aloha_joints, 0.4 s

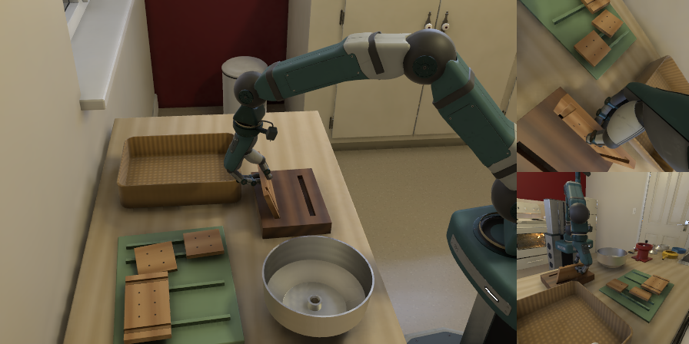R joints 33 36 80 58 -31, 519 -304 94, -53 -2 -85, 85 -6 -53, 7, tips 15 20 126, 21 43 118, 5 42 114. Torso joints 480. Base. Camera 774 697 853, -20 -79 -58, -97 24 1
[0.578, 0.627, 1.405, 1.009, -0.538, 0.07, 0.015, 0.020, 0.126, 0.021, 0.043, 0.118, 0.005, 0.042, 0.114, 0.480, 0.000, 0.000, 0.000]

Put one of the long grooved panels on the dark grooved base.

[0.580, 0.639, 1.397, 1.006, -0.574, 0.00, 0.015, 0.031, 0.125, 0.020, 0.041, 0.117, 0.005, 0.036, 0.109, 0.480, 0.000, 0.000, 0.000]
